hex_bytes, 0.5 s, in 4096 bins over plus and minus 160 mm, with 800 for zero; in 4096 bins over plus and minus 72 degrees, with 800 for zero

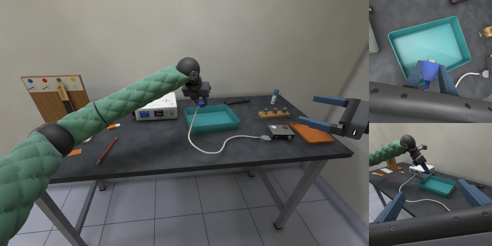R 373 257 443, -68 14 72, 69 -22 69, 110. L 81 382 719, 32 86 40, 91 -17 -38, 33. Camera 531, 0 57 82, 100 0 0

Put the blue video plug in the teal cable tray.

7FE8027FF800800800000978935B586FF730B2AFEF
